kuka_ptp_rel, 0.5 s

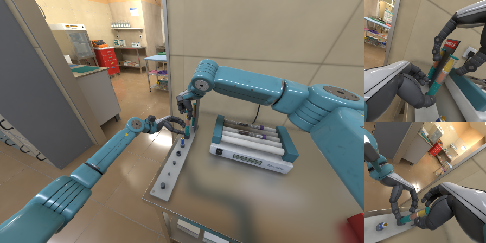R joints 105 30 -85 90 65 -73 47, 619 -110 153, 4 -5 -100, 97 26 3, 41, tips 15 19 124, 24 75 125, 6 75 126. L joints 65 6 -46 57 -90 44 -160, 626 -96 67, -28 -86 -43, -95 31 0, 40, tips 15 -19 124, 21 -75 125, 4 -75 125. Torso joints 259. Base. Head -10 36. Camera 173 -15 449, 79 -14 -59, -17 -99 0

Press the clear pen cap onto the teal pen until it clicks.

R: PTP_REL {A1 4.75, A2 10.37, A3 3.09, A4 17.66, A5 0.89, A6 -2.63, A7 5.00}
R: GRIP(77.3)
R: SET_thumb({thumb_x -0.2, thumb_y -18.5, thumb_z 0.1})
R: SET_index({index_x 0.1, index_y 18.2, index_z 0.1})
R: SET_middle({middle_x 0.1, middle_y 19.6, middle_z 0.1})
L: PTP_REL {A1 4.71, A2 6.99, A3 4.24, A4 -0.96, A5 5.71, A6 8.92, A7 -2.48}
L: GRIP(79.9)
L: SET_thumb({thumb_x -0.1, thumb_y 15.5, thumb_z 0.1})
L: SET_index({index_x 0.0, index_y -15.3, index_z 0.1})
L: SET_middle({middle_x 0.1, middle_y -15.5, middle_z 0.1})
